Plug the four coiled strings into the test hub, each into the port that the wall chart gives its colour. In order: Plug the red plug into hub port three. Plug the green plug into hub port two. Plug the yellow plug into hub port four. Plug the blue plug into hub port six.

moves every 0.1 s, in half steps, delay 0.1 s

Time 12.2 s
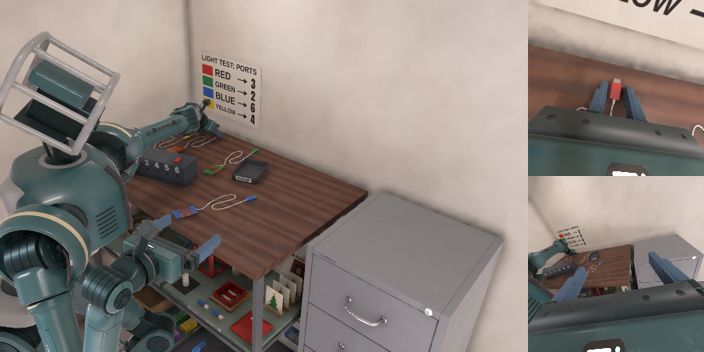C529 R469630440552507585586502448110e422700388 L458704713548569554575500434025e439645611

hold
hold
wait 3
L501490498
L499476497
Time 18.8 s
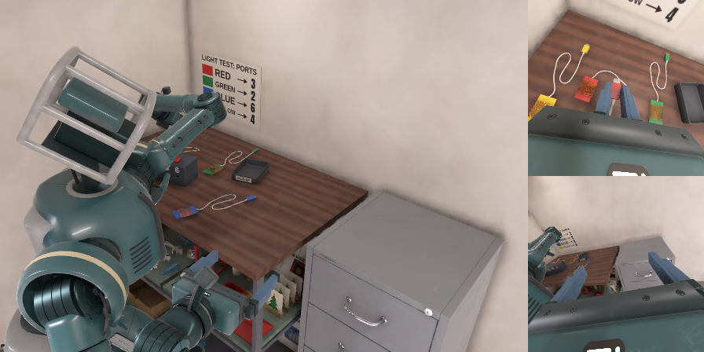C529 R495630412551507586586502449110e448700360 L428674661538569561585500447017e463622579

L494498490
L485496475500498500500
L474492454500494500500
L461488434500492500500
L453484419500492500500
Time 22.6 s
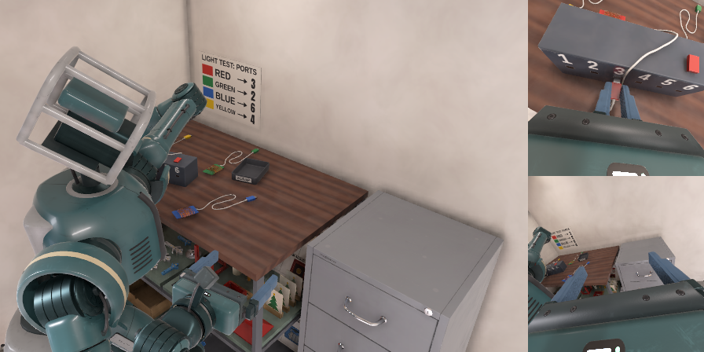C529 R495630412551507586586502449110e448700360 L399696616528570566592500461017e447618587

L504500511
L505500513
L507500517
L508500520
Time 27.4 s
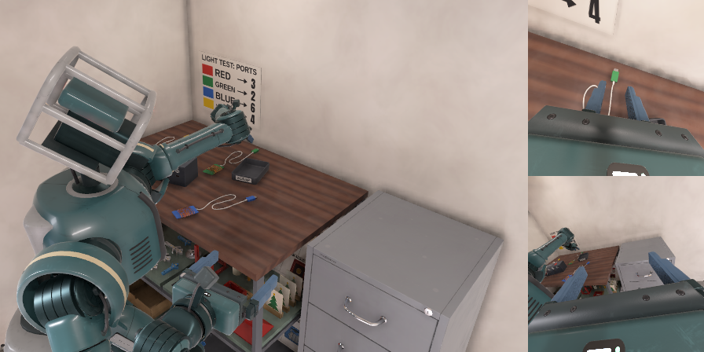C529 R495630412551507586586502449110e448700360 L491689668541569559582500443036e481629564

L506544516
L502524510
L502508505
hold
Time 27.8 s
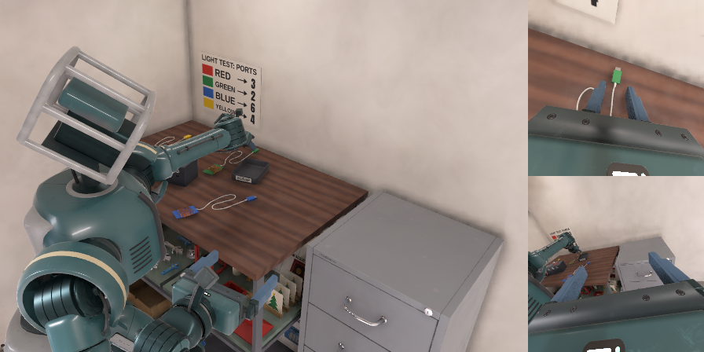C529 R495630412551507586586502449110e448700360 L493697672541570559582500443036e479636568

L499500502
L499500502
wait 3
L506504510
L513512520
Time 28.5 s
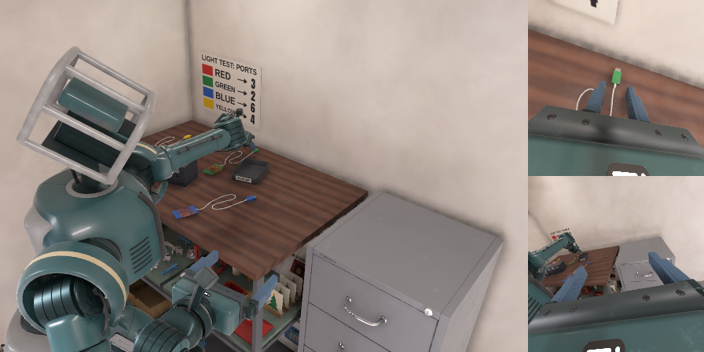C529 R495630412551507586586502449110e448700360 L493697672541569559582500443036e479637568

L520522528500502500500
L524526532
L516526526
L509520513
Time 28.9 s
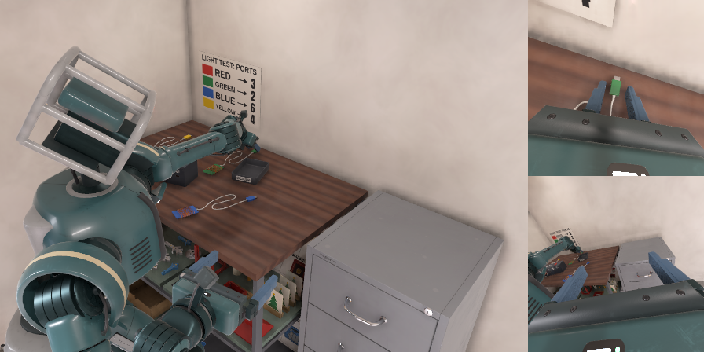C529 R495630412551507586586502449110e448700360 L497702679542570559581500442036e475642573

L505510504
L502504501
hold
L500500500500500500464
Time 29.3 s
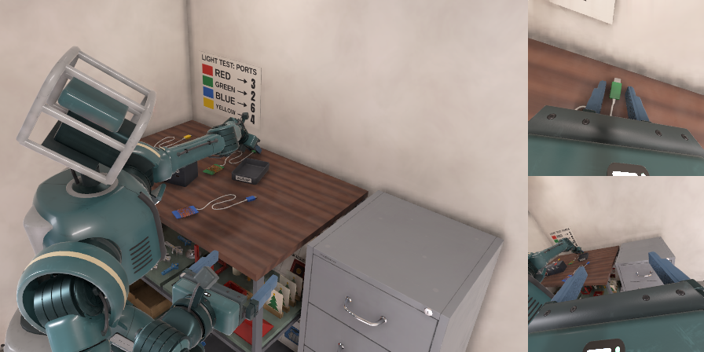C529 R495630412551507586586502449110e448700360 L498704680542569559581500442036e473645575

hold
hold
hold
hold
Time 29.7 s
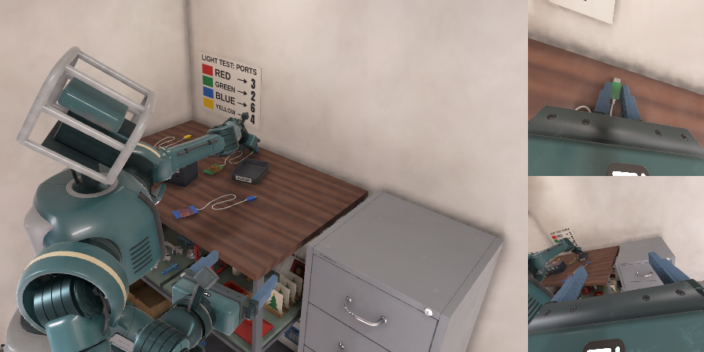C529 R495630412551507586586502449110e448700360 L498704680542569559581500442017e473645575

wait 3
L500488500
L499472497
L494446495e508462493
L487426489e512446484
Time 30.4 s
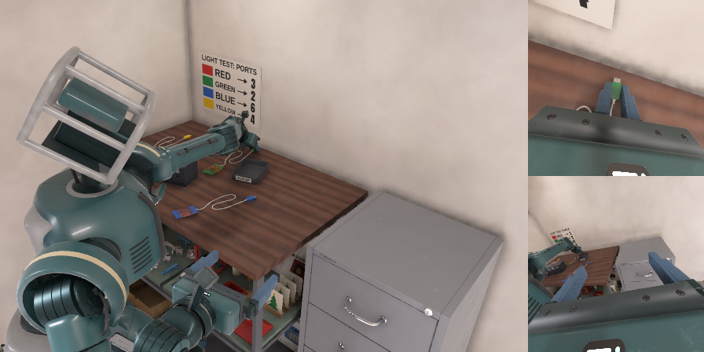C529 R495630412551507586586502449110e448700360 L498701679542569559581500442017e473643575

L469418478e516438477
L447424467
L427446458500498500500
L415466452500494500500
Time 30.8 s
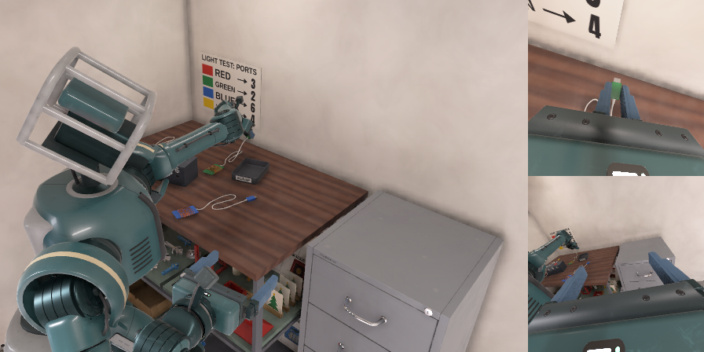C529 R495631412551507586586502449110e448700360 L491684675542569559581500442017e477630569

L407480448500494500500
L404486446499494502500
L404486446499494502500
L406486447500494500500
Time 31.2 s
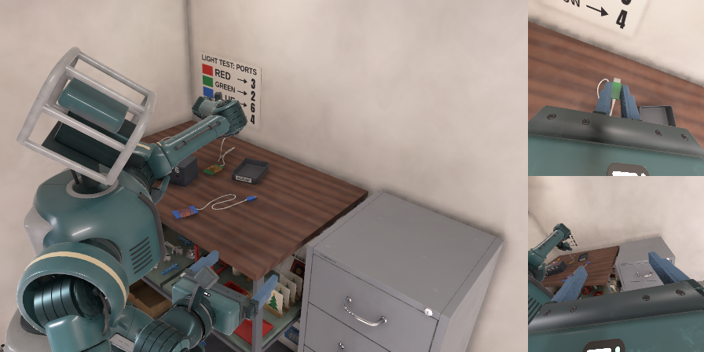C529 R495630412551507586586502449110e449700360 L471678663539569561584500446017e479621563

L406488447500494500500e489474499
L406488447500494500500
L406486447499494502500
L403486448499494502500
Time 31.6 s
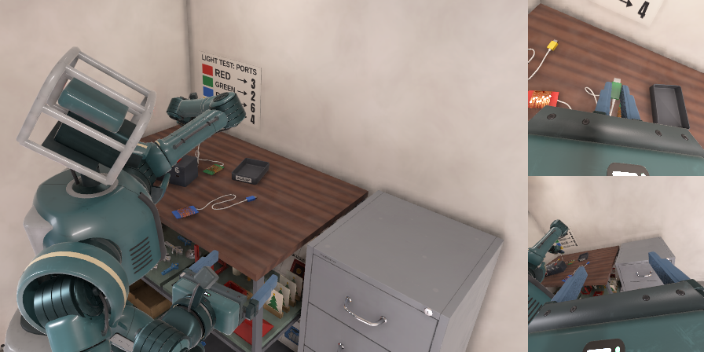C529 R495630412551507586586502449110e448700360 L450675651537569563586500450017e477616562

L403488448498492499500
L405488449498492499500
L406486447499494502500
L406486447499494502500e461490534
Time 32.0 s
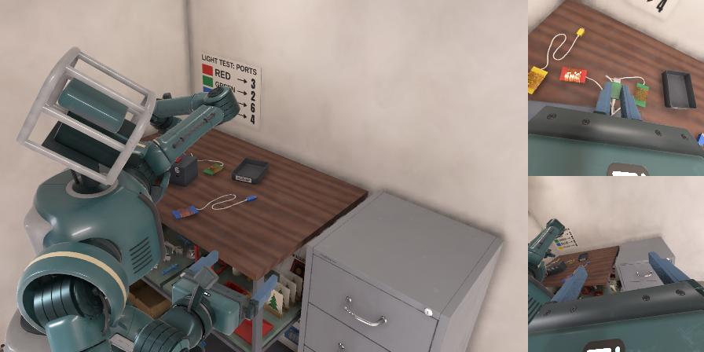C529 R495630412551507586586502449110e448700360 L429672639533569564589500455017e473613567

L406486447500494500500
L406488447500494500500
L407494450500494500500
L412504452500494500500
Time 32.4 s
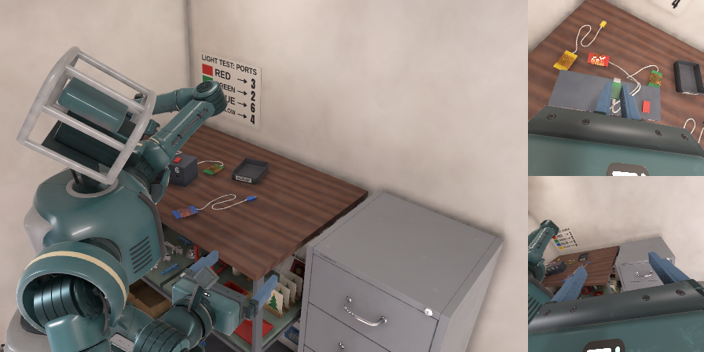C529 R495630412551507586586502449110e448700360 L408669627530569566591500459017e463612575

L425524459
L441546467
L461564479
L479576488
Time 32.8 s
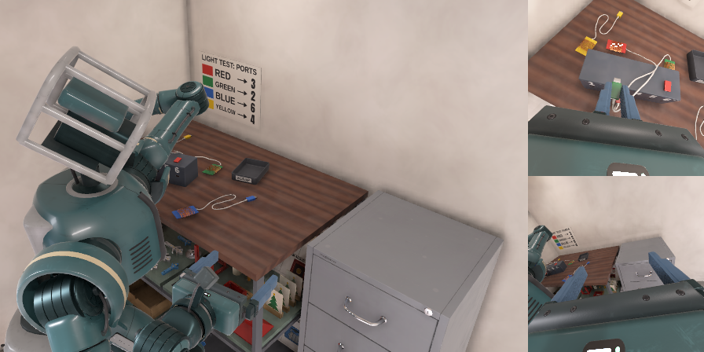C529 R495630412551507586586502449110e448700360 L391674618528569566592500461017e448617586

L489580495
L496576498
L498556499
L500534500
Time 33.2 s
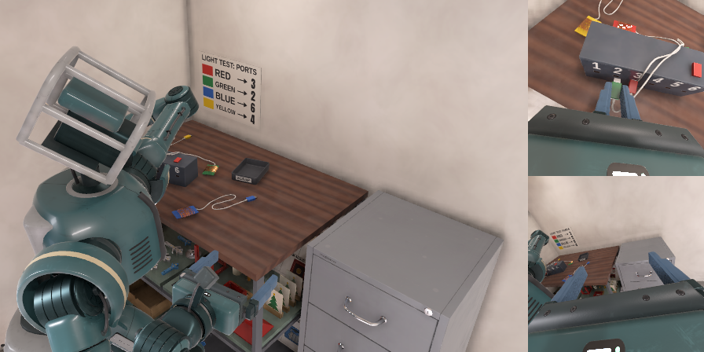C529 R495630412551507586586502449110e448700360 L388691616528569566592500461017e440622590

L502516501
L501504503
L501500503
hold
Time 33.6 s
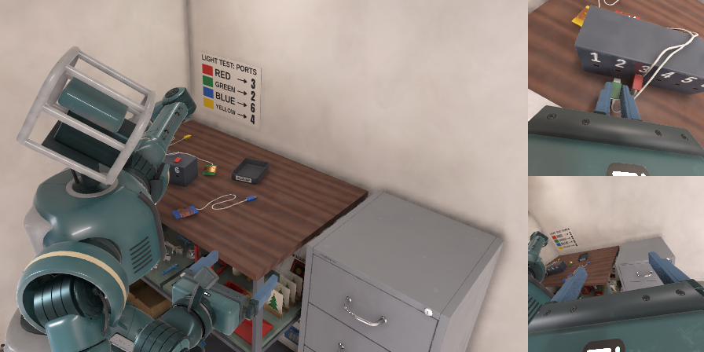C529 R495630412551507586586502449110e448700360 L388696617528569566592500461017e439623591

L501500503
hold
hold
hold
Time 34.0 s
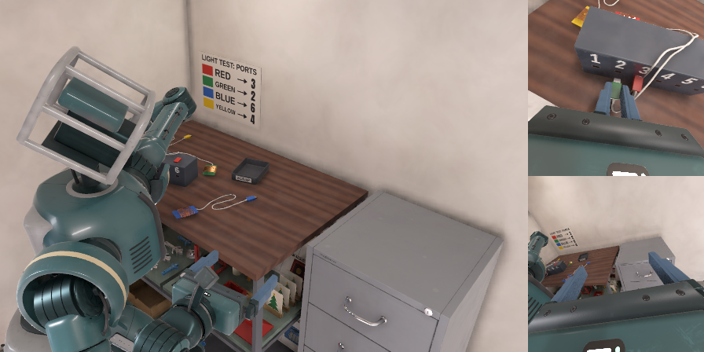C529 R495630412551507586586502449110e448700360 L388696617528569566592500461017e439623591

L504500511
L506500521500502500500
L506502519
L506500514
L506498514
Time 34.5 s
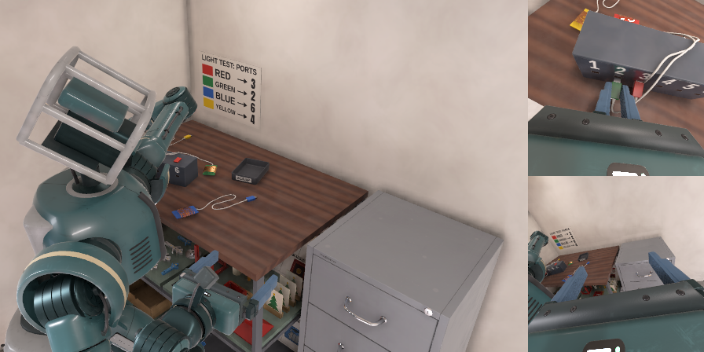C529 R495630412551507586586502449110e448700360 L389696620529570566592500460017e440622591

L507500517
L508500520
L510500520
L509500522
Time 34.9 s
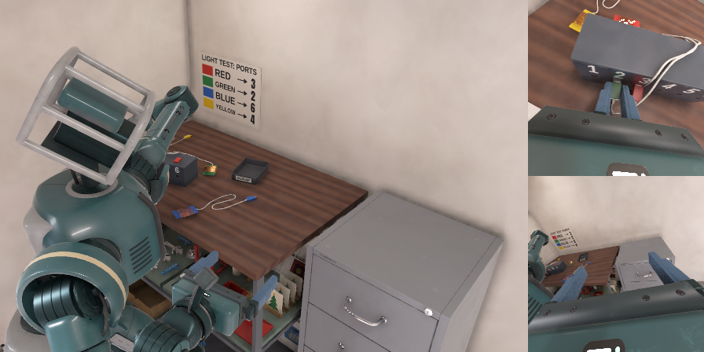C529 R495630411551506586586502449110e448700360 L390696622528571565592500461017e441621590

hold
L503500508
L500500500
L501500498
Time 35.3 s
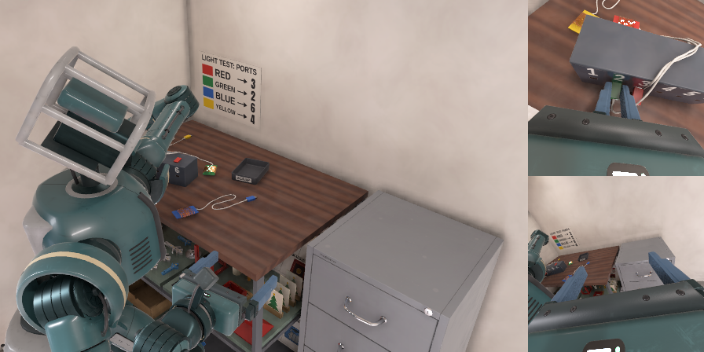C529 R495630412551506586586502449110e448700360 L390696623528571565592500460017e441621590

hold
hold
L500500500500500500513
hold
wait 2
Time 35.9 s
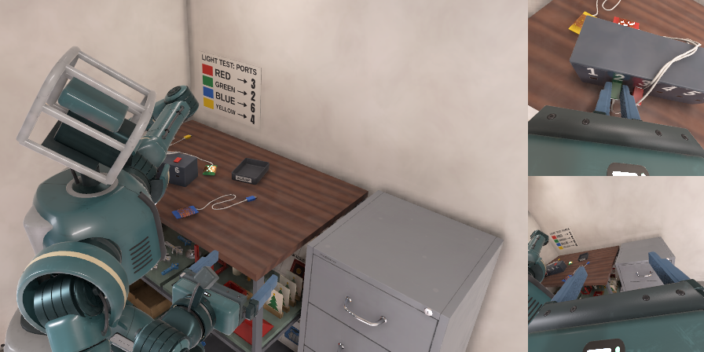C529 R495630412551507586586502449110e448700360 L390696622528570566592500461017e441621590

hold
hold
hold
hold
L501494498
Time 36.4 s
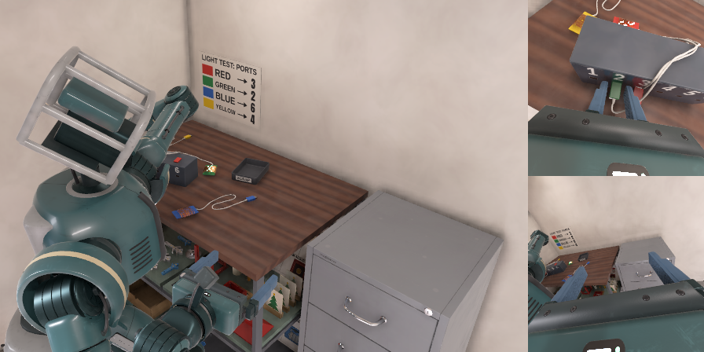C529 R495630412551507586586502449110e448700360 L390696622528570566592500460030e441622590

L499484497
L499464497
L498440495
L496422489
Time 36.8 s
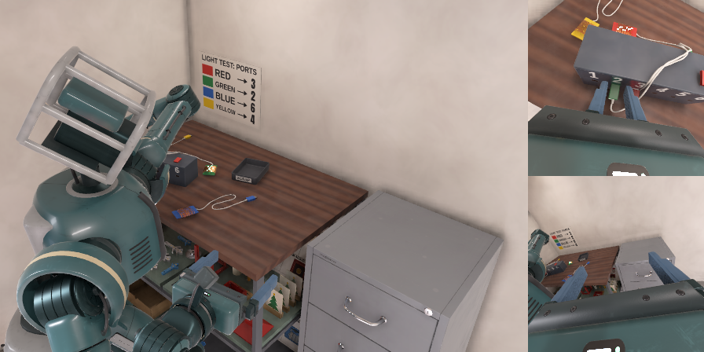C529 R495630412551507586586502449110e448700360 L390690622528570566592500461030e442620589

L494408484
L492408480e511478487
L493418479e499462484
L494436481e495458482
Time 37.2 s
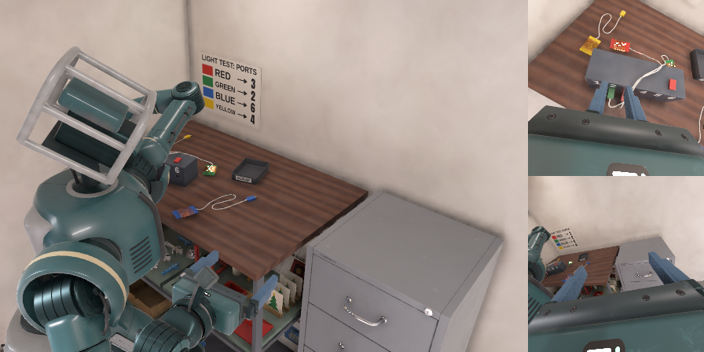C529 R495630412551507586586502449110e448700360 L389670618528570566592500461030e447617587

L495458487e495470487
L496478494e496484494
Le496494498
hold
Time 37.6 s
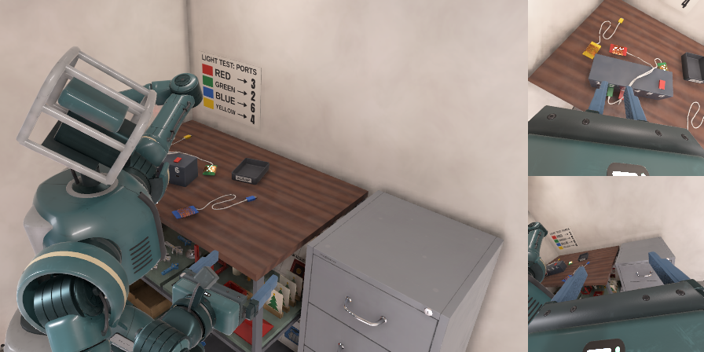C529 R495630412551507586586502449110e448699360 L388662615528570566592500461030e446610584

L500500500
hold
B498502500
B493508500
B487515499
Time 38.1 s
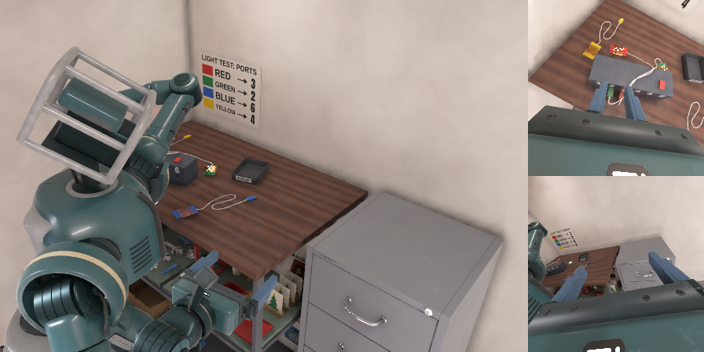C529 R494631412551507586586503449110e448700360 L387662616528570566592500461030e446610584

B481522498
B476527498
B474530499
B474530499
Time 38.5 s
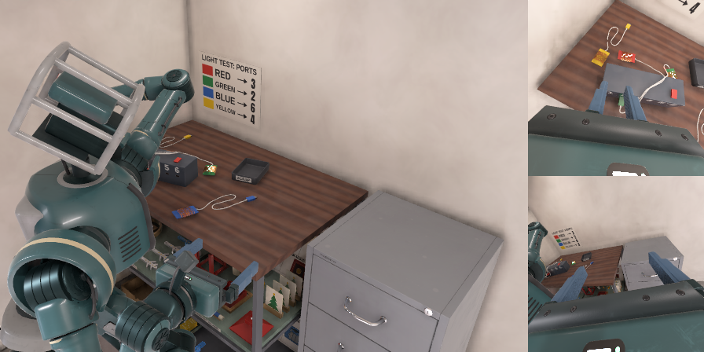C529 R485630422551507586586502449110e440700369 L379662626529570566592500460030e438610593

B476528498
B480524498
B485518499
B492509500
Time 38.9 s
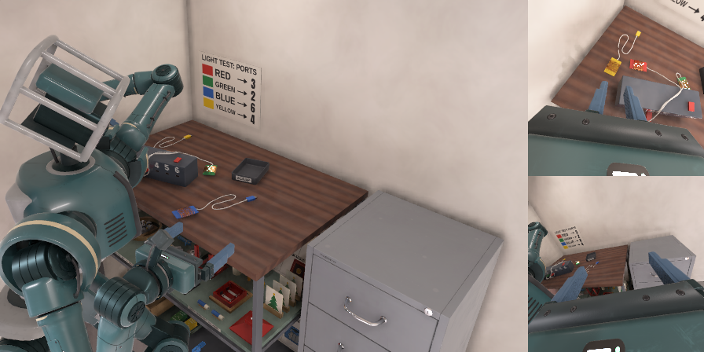C529 R475630434551507586586502448110e429700381 L369662639529570566592500460030e428610605

hold
hold
hold
hold
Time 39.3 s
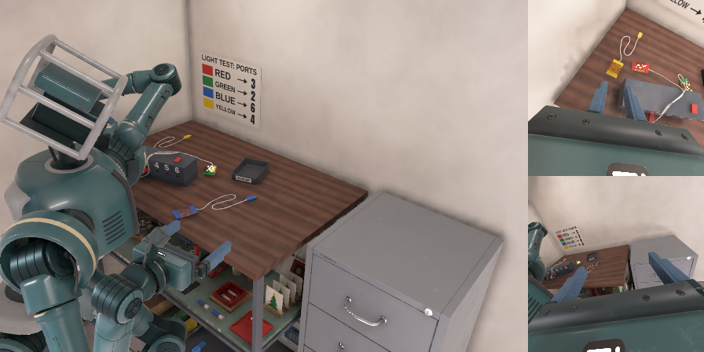C529 R474631435551507586586502448110e427700384 L369662640529570566592500460030e426610608

hold
hold
L507502508500502500506
L516506521e509482487
L532512540500506500500e513470478
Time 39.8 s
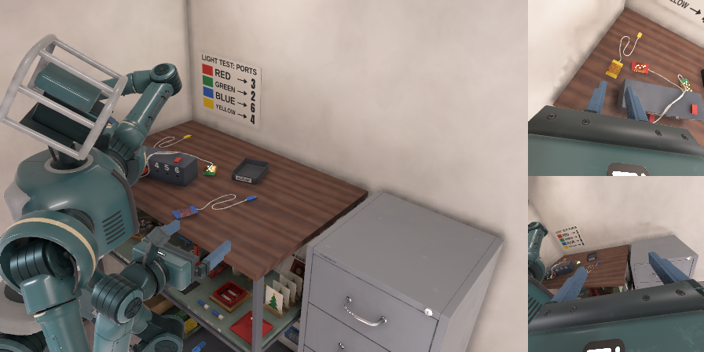C529 R474630435551507586586502448110e427700383 L370663641529570565591500459036e427610607

L544516555500508500500e519478478
L553520568499510502500
L560522578499512502500
L562522582500510500500
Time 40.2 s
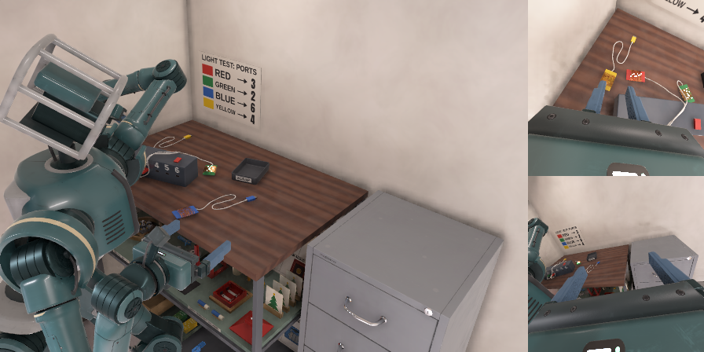C529 R474630435551507586586502448110e427699384 L380667654534570563588500453036e431606603

L563522580500510500500
L565522581500512500500
L563522580498512499500
L562524582500512500500
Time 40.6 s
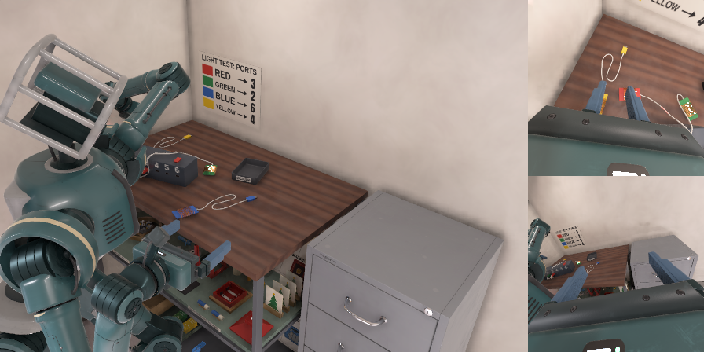C529 R474630435551507586586502448110e427700384 L394671673539570559583500445036e433607603

L561526581500510500500
L561530576500510500500
L556536572499510502500
L547548563
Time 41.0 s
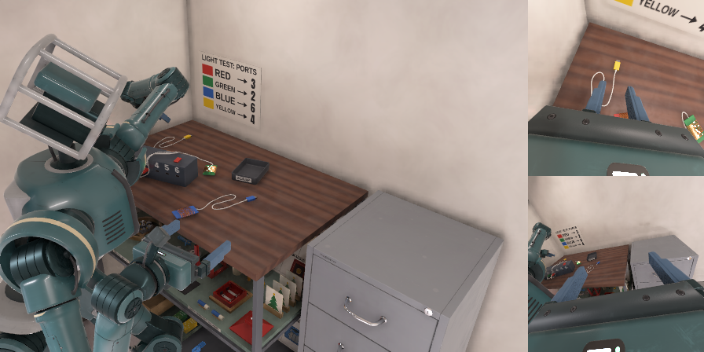C529 R474630435551507586586502448110e427700384 L408678690544571555578500438036e432612606

L537560552
L528568538
L518568527
L509552518
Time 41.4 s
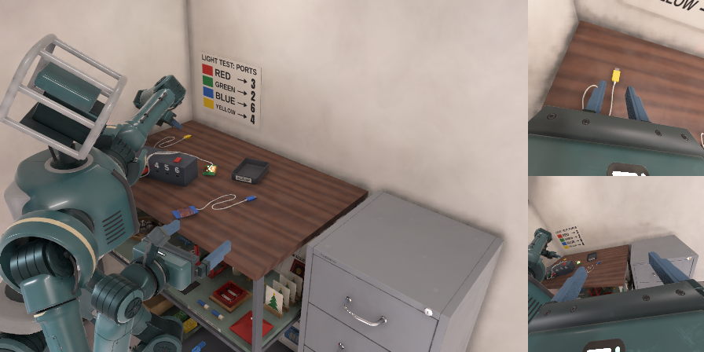C529 R474630435551507586586502448110e427700384 L417691701544571555578500437036e428620611

L506532510
L505516504
L501506503
hold
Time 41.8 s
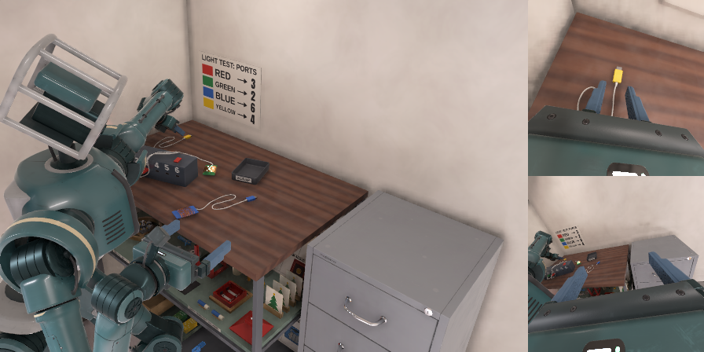C529 R474630435551507586586502448110e427700384 L418697703544571555578500437036e426624613

L501500503
hold
hold
hold
L507504508
